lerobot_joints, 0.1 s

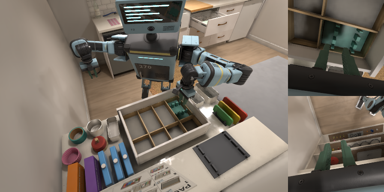R joints 133 91 -84 136 -72 107 -171, 296 -389 196, 0 0 -100, -62 79 0, 22. L joints 115 58 -75 127 99 -102 18, 388 245 166, 0 0 -100, -79 -61 0, 28. Torso joints 424. Base. Camera 960 183 802, -65 -20 -73, -24 97 -6
{"right_j1.pos": 132.5, "right_j2.pos": 91.5, "right_j3.pos": -83.6, "right_j4.pos": 136.3, "right_j5.pos": -72.4, "right_j6.pos": 106.7, "right_j7.pos": -170.7, "right_grip.pos": 20, "left_j1.pos": 114.9, "left_j2.pos": 57.7, "left_j3.pos": -74.8, "left_j4.pos": 127.2, "left_j5.pos": 99.5, "left_j6.pos": -102.0, "left_j7.pos": 18.3, "left_grip.pos": 26, "t1.pos": 423.7, "forward.pos": 0.0, "left.pos": 0.0, "turn_left.pos": 0.0}

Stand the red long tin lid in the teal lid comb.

{"right_j1.pos": 132.5, "right_j2.pos": 91.6, "right_j3.pos": -83.7, "right_j4.pos": 136.3, "right_j5.pos": -72.5, "right_j6.pos": 106.7, "right_j7.pos": -170.9, "right_grip.pos": 20, "left_j1.pos": 114.9, "left_j2.pos": 57.5, "left_j3.pos": -74.8, "left_j4.pos": 127.2, "left_j5.pos": 99.4, "left_j6.pos": -102.0, "left_j7.pos": 18.5, "left_grip.pos": 26, "t1.pos": 423.7, "forward.pos": 2.7, "left.pos": -9.4, "turn_left.pos": 3.1}
